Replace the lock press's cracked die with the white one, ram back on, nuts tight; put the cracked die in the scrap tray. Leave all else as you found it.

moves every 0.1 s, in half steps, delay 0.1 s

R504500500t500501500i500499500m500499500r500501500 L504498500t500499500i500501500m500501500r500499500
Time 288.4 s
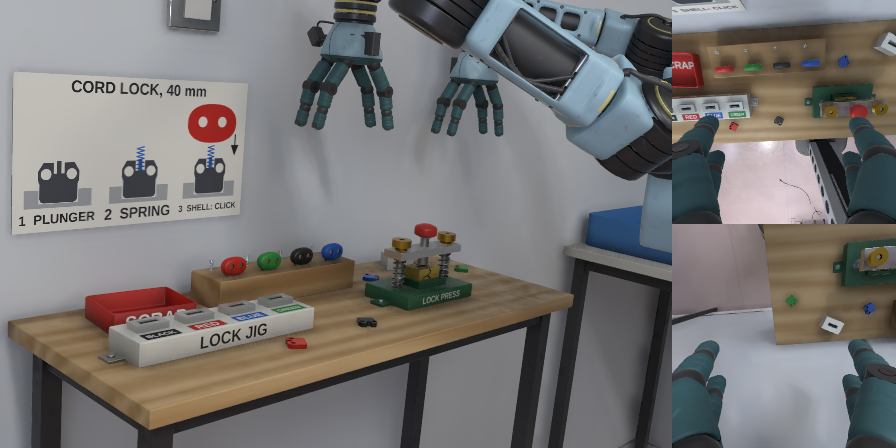C511 R564523629500600500423500436112t519434631i519566631m481566631r481434631e638482611 L505519550500600500577500564111t519566631i519434631m481434631r481566631e526478477

R507504489500492500500t500502501i500497501m500497501r500503501 L510504497500510500500t500498501i500503501m500503501r500497501
R510510473500478500500t500506502i500491503m500491503r500509503 L519514494500526500500t500494502i500509503m500509503r500491503
R515518450500458500500t500510500i500490500m500490500r500510500 L532526487500546500500t500489500i500511500m500511500r500489500
R518526430500440500500t500501500i500497501m500497501r500503501 L541534483500562500500t500499500i500503501m500503501r500497501
R523532415500428500500t500503500i500494501m500494501r500506501 L548540480500572500500t500497500i500507501m500507501r500493501
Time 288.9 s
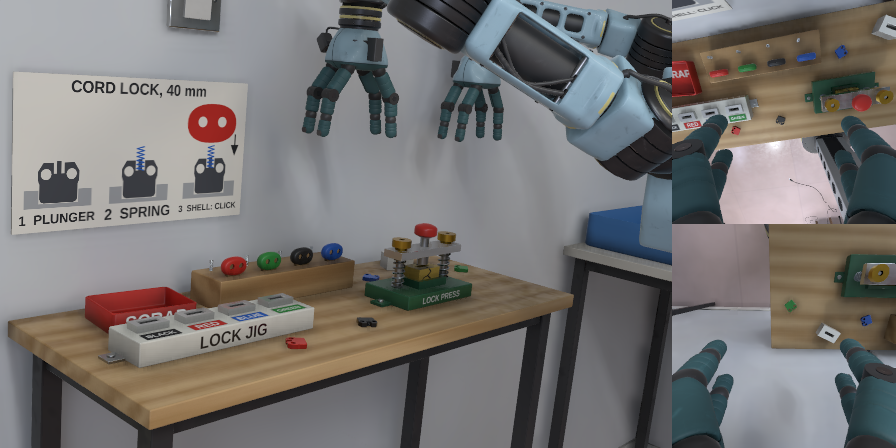C511 R565525625500600500432500426099t519442632i519557633m481557633r481443633e640482613 L508521549500600500585500552098t519558632i519443633m481443633r481557633e526480476

R525536410498422501500t500506499i500495498m500495498r500505498 L551542480500576500500t500494499i500505499m500505499r500495499
R527538406498420501500t500509499i500494498m500494498r500506498 L551544480500578500500t500491499i500507498m500507498r500493498e497522474
R527538406498418501500t500508499i500494498m500494498r500506498 L553544479500578500500t500492499i500506498m500506498r500494498
R526538405500418500500t500510499i500491499m500491499r500509499 L553544479500578500500t500490500i500508499m500508499r500492499
R526538405499418498500t500511500i500489500m500489500r500511500 L553544479499578498500t500489500i500510500m500510500r500490500
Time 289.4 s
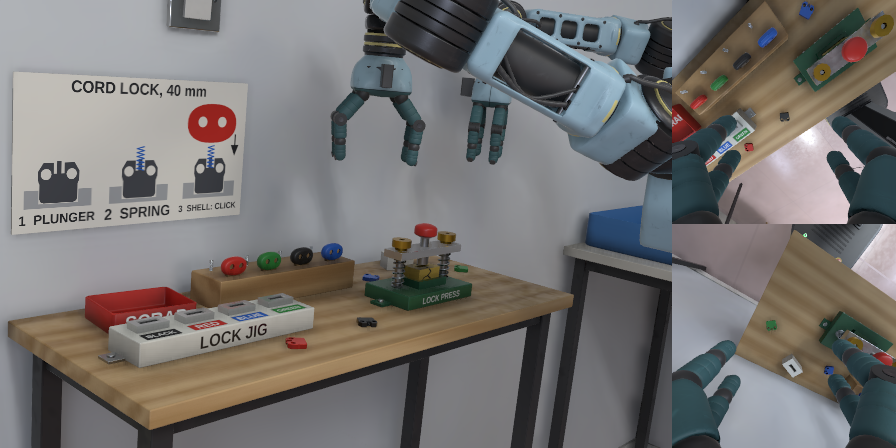C511 R570533606500600501484501401081t519452631i519549631m481549631r481451631e646483617 L518531544499600500600501499080t519548631i519451631m481451631r481549631e525486469

R525538406499418498500t500511500i500489500m500489500r500511500 L553546479499580498500t500489500i500511500m500511500r500489500
R525538406497418499500t500512500i500489500m500489500r500511500 L553544479499580498500t500489500i500511500m500511500r500489500
R525538406498418501500t500512500i500489500m500489500r500511500 L553546479500580500500t500489500i500511500m500511500r500489500
R526538407498418501500t500512500i500488500m500488500r500512500 L553544479500578500500t500488500i500512500m500512500r500488500
R524534413498426501500t500512500i500488500m500488500r500512500 L549542481500574500500t500488500i500512500m500512500r500488500e500518484
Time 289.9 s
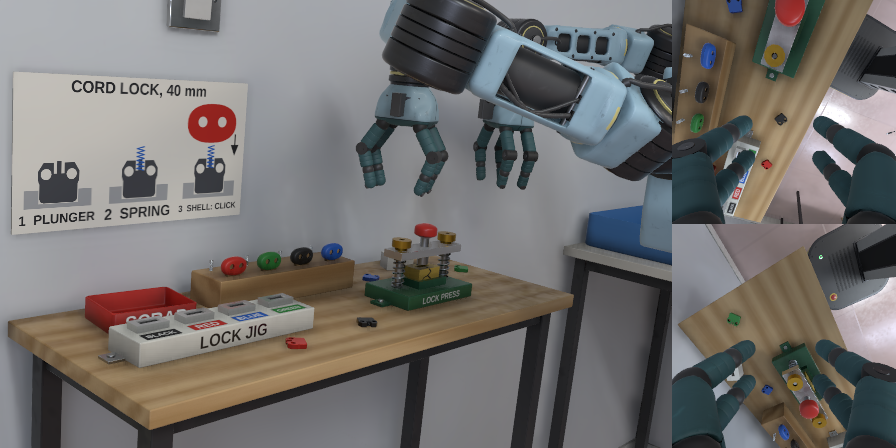C511 R573540589500600501533501405049t519469631i519534631m481534631r481466631e645485618 L527539541500600500588500452050t519532632i519466632m481466632r481534632e524490465

R522530425499436498500t500513500i500488500m500488500r500512500 L546538483499566498500t500487499i500512499m500512499r500488499e501510486
R515522445500454500500t500508500i500487500m500487500r500513500 L534528487499550498500i500513499m500513499r500487499e501508493
R510512469500472500500t500506500i500494500m500494500r500506500 L521516493499530498500t500494500i500506500m500506500r500492500
Rt500503500i500494500m500494500r500506500 Lt500496500i500505500m500505500r500495500
Rt500504499i500495499m500495499r500505499 Lt500499500i500501500m500501500r500499500
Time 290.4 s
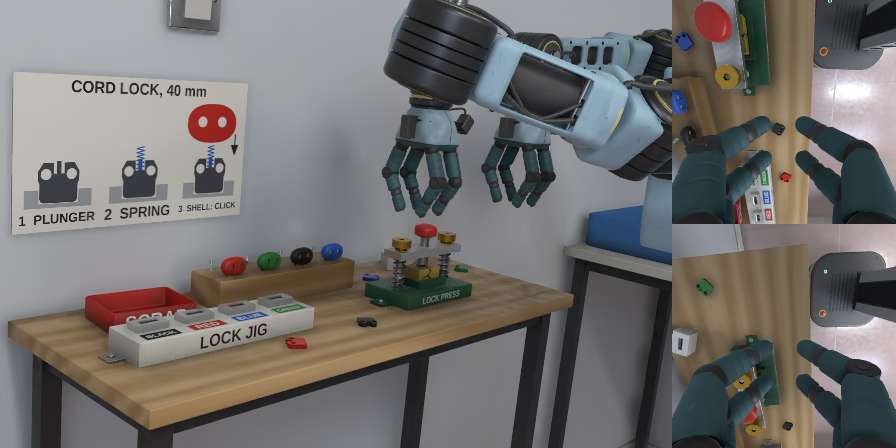C511 R576545578500600501564501423020t519483631i519519632m481519632r481481632e642487617 L533545538500600500565500424020t519517631i519481631m481481631r481519631e525493463

Rt500507498i500490497m500490497r500510497 Lt500496499i500507498m500507498r500494498
Rt500501500i500498500m500498500r500502500 Lt500499500i500501500m500501500r500499500
Lt500496499i500506498m500506498r500494498
Rt500497501 Lt500493497i500511496m500511496r500489496
L504498500t500498499i500503499m500503499r500497499
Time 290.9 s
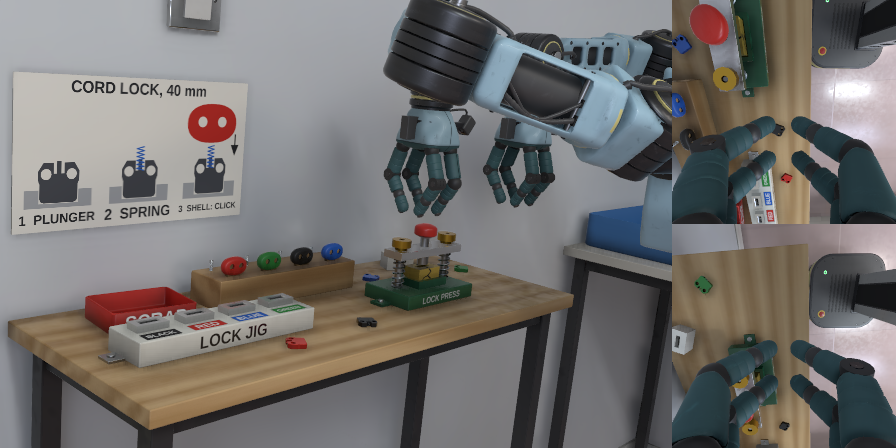C511 R576545577500600500564500424012t519486631i519514631m481514631r481486631e642487617 L534545538500600500564500423011t519513630i519486630m481486630r481514630e525493463

R506498499 Lt500504501i500497502m500497502r500503502
L506498499
hold
Lt500501501
hold
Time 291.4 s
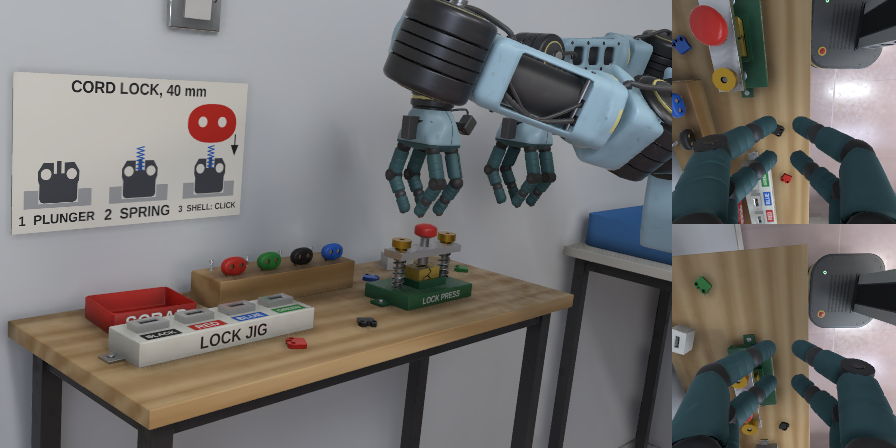C511 R577545577500600500564500424013t519485631i519515631m481515631r481485631e642487617 L534545538500600500564500424013t519515631i519485631m481485631r481514631e525493463

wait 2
B501501501
B509505505
B522513511
B534521517
R489504504499500498500 B539524520
